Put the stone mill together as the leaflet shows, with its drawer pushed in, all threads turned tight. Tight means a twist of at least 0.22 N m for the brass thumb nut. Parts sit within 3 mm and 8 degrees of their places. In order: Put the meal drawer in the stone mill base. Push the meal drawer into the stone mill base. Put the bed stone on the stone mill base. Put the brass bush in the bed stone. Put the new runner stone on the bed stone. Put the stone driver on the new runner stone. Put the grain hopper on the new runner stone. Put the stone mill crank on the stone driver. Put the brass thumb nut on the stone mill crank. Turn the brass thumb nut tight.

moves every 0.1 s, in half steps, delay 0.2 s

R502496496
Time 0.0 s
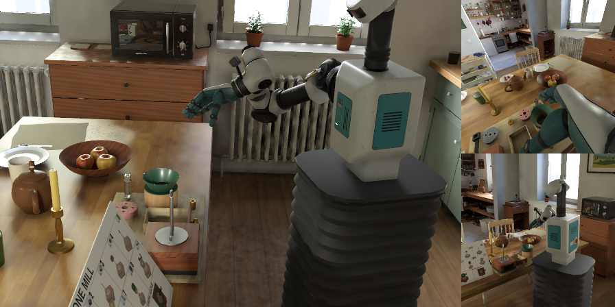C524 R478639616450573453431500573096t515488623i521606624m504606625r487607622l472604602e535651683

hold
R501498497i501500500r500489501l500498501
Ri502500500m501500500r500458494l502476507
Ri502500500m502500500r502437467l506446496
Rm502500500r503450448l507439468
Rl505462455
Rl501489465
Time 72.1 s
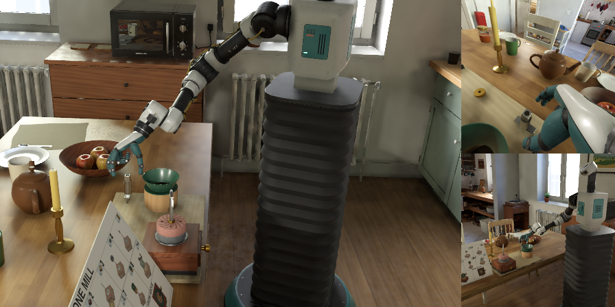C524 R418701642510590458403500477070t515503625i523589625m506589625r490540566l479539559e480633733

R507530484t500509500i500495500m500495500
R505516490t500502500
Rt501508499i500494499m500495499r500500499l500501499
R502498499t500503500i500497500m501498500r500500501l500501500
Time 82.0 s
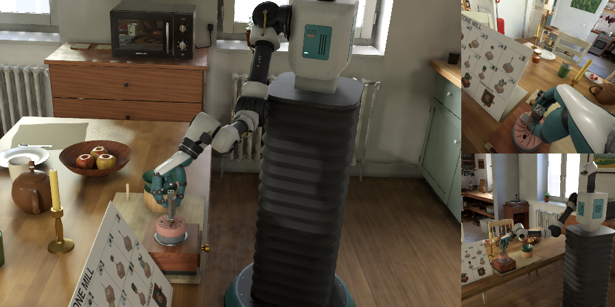C524 R462678555508593464404498473017t514529624i523562625m506561625r490543556l478542551e520644650

R501496502500494500500
R503500501500504500500t502517495
R503504501500508500500
R503506501500506500500
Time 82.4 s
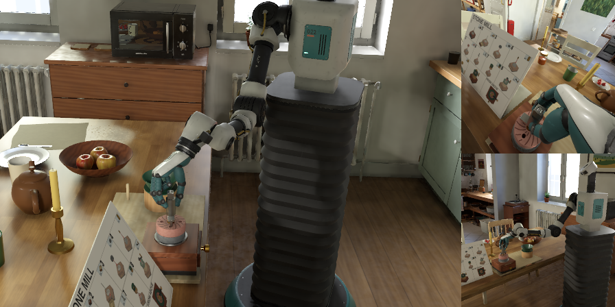C524 R462678555511593465406498465017t515529624i523562625m506560625r490543556l478542551e519645651

R504508502500504500500
R504506502500504500500
hold
R503496501
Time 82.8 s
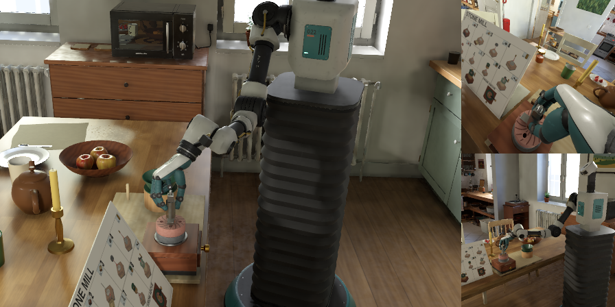C524 R462680555509593465405498469017t515529624i523562625m506561625r490543556l478542551e520645650

hold
hold
hold
hold
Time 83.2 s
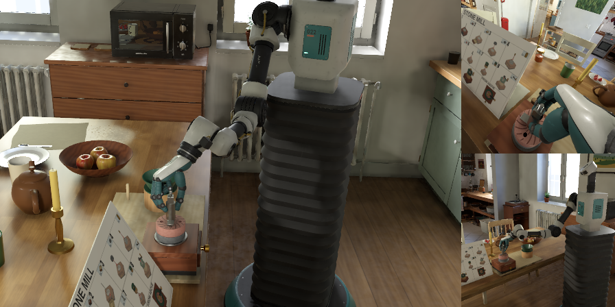C524 R462681555509593465405498470017t515529624i523562625m506561625r490543556l478542551e520645650

R501496502
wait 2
R503498501t501513497i499495499m500493497
Rt500504499i500498500m500498499
Rt500499500i500501500m500501500
Rt500497500i500503500m500503500
Rt500495500i500505500m500505500
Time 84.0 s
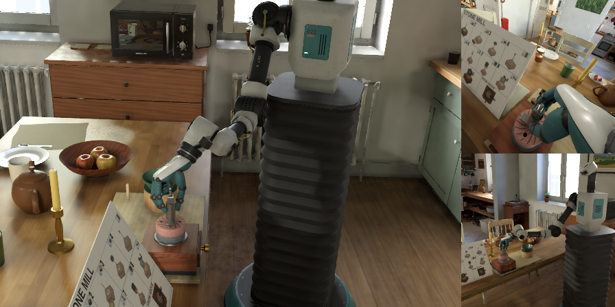C524 R462681555509593465405498470018t515529624i523562625m506561625r490543556l478542551e520645650

Rt500488500i500512500m500516500r500498504l500499504
Rt500492500i500510500m500512500r500499504l500499503
Rr500498507l501498505
Rl500500503
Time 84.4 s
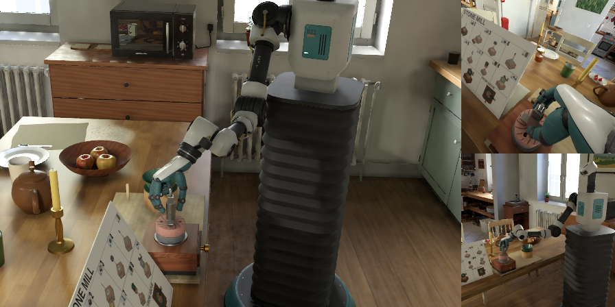C524 R462681554509593465405498470036t515520625i523571625m506572625r490542558l478541553e520645650

Rr500500504l500500503
Rr500500502l500500502
Rr500500502
R502492503l500500501
R500470512r500500501l500500501
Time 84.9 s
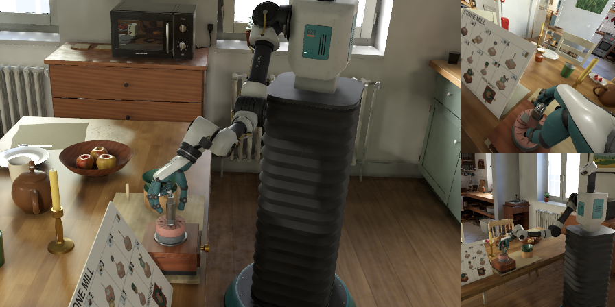C524 R462681554509593465405498470042t515518624i523575625m506575625r490541564l478540557e520645650

R497446523r500500501
R492434537501502497500
R485438552502508492500
R474464572507516484500l501499501
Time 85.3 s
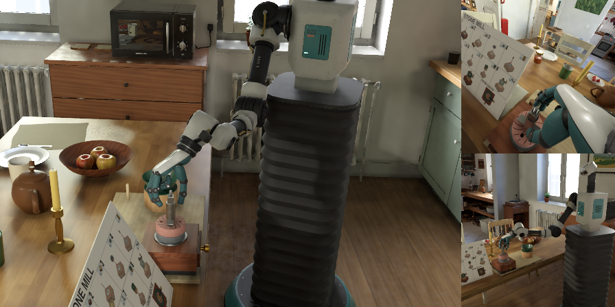C524 R462675557509593464405498470042t515518624i523575625m506576625r490541566l478540558e520645651

R465494592507522477500
R461510601508526474500
R460518604508526474500
R461520601504526476500
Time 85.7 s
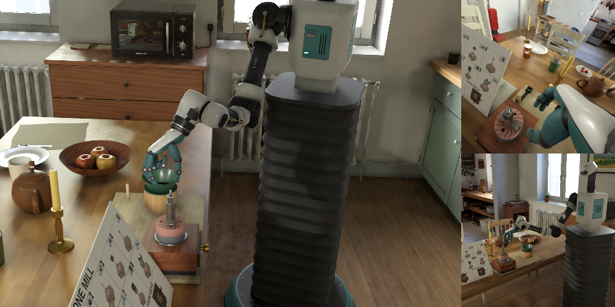C524 R456668572515593466402509481042t515518624i523575625m506576625r490540566l479539559e513649658

R461522601503528475500
R461522601502528476500
R463522600500526477500
R463524600500526477500
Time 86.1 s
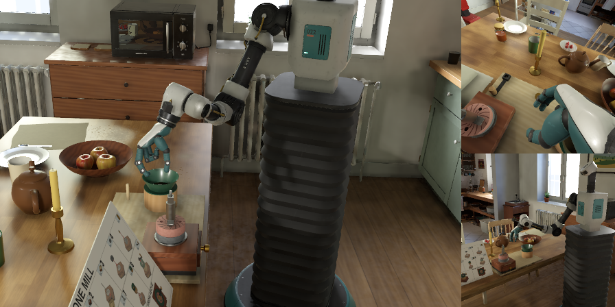C524 R448673594526590464404528502042t515518624i523575625m506576625r490540566l479539559e500651676

R462526603500526477500
R464528602496526479500
R467532600495526477500
R473540598494526478500
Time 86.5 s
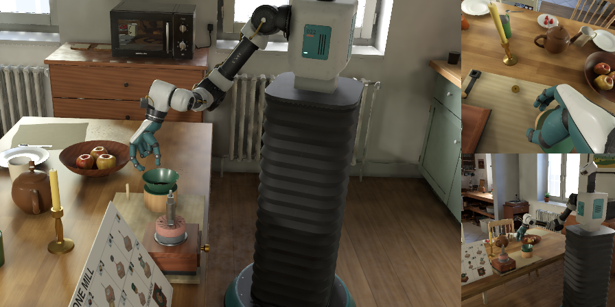C524 R440679616533584458413544520042t515518624i523575625m506576625r490540566l479539559e483645702

R480544590493526481500
R488544573495522484500
R496538554495518489500
R501522528499510494500
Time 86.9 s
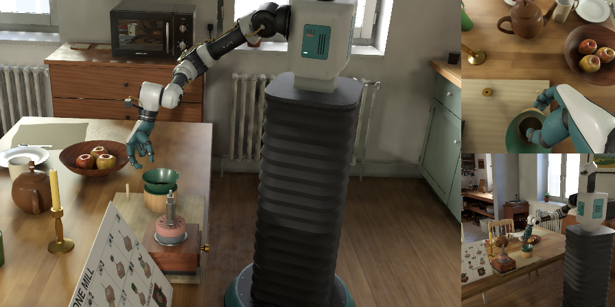C524 R433688637536577447426558534042t515518624i523575625m506576625r490540566l479539559e469623728

R501506509
hold
hold
hold
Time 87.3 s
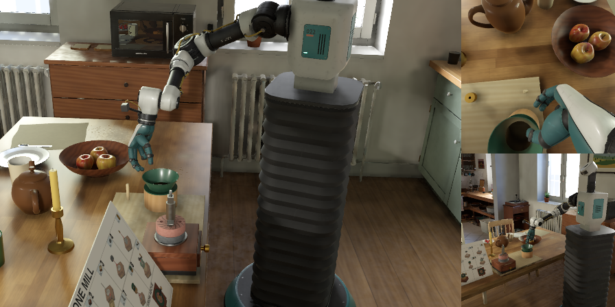C524 R433694644536573442433563539042t515518624i523575625m506576625r490540566l479539559e467616733

hold
R502496496
hold
R501498497
hold
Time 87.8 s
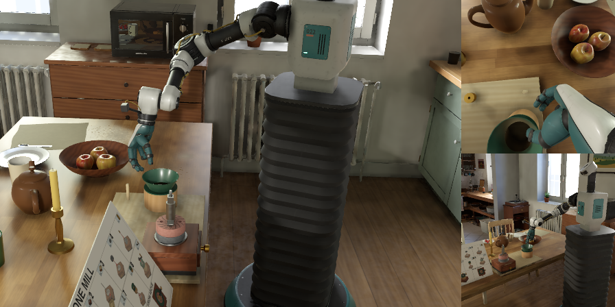C524 R433694644536574443433563539042t515518624i523575625m506576625r490540566l479539559e467616732

hold
hold
R512512488t500505500i500496500m500495500
R519526477
